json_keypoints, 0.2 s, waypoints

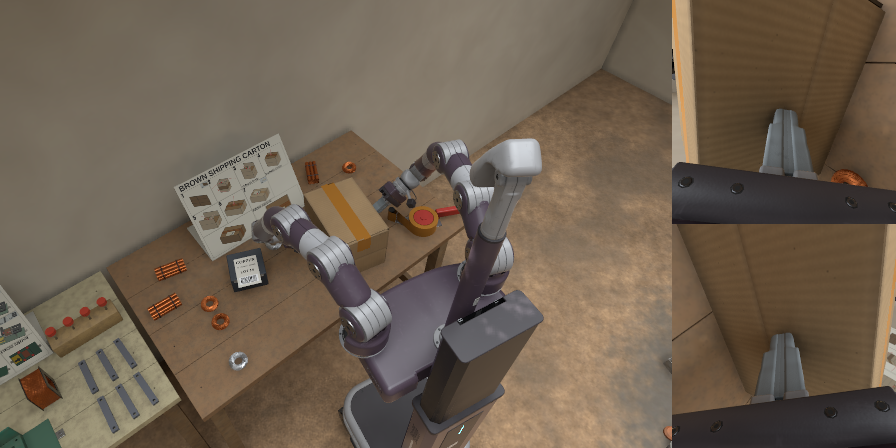R 518 -112 124, 3 81 -58, 1 58 81, 0. L 519 103 125, -3 -82 -57, 0 57 -82, 0. Base. Camera -430 518 1494, 55 -28 -78, -47 -88 -1
{"right": {"points": [515.3, -209.4, 193.9, 518.4, -117.7, 115.9, 518.6, -106.0, 132.2]}, "left": {"points": [522.2, 201.8, 193.7, 518.7, 109.0, 117.0, 518.6, 97.6, 133.4]}, "base": [0.0, 0.0, 0.000]}

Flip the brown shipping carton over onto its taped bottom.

{"right": {"points": [514.2, -207.0, 193.6, 517.4, -114.4, 116.6, 517.5, -102.9, 133.2]}, "left": {"points": [522.7, 199.8, 192.6, 518.4, 105.6, 117.7, 518.2, 94.5, 134.4]}, "base": [0.0, -0.1, 0.000]}
